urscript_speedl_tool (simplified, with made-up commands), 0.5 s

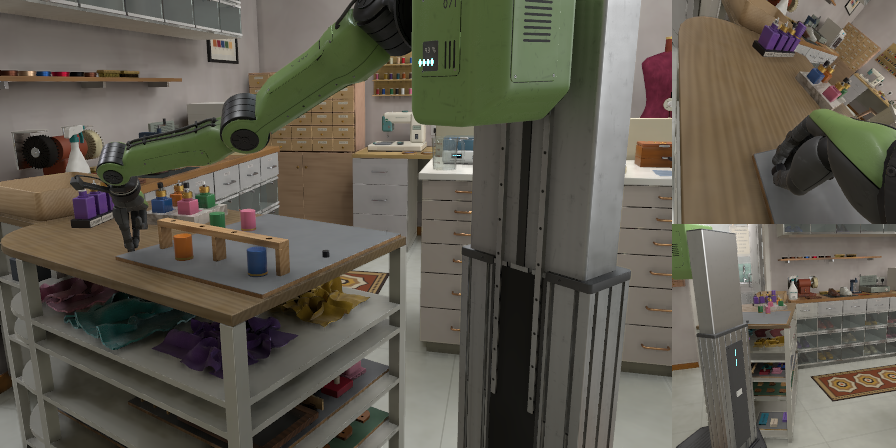R -471 338 1246, 1 100 1, -14 -1 99, 6, tips 14 36 124, 25 57 126, 6 57 125, -10 37 62. Base. Camera 1260, 0 24 97, 100 2 0

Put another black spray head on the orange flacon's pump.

speedl(in_tool([0.021, -0.037, -0.180, -0.03, -0.10, -0.02]), a=5)
rq_move(255)
set_thumb([0.000, 0.000, 0.000])
set_index([0.000, 0.000, 0.000])
set_middle([0.000, 0.000, 0.000])
set_ring([0.000, 0.000, 0.000])
set_base([0.000, 0.000, 0.000])
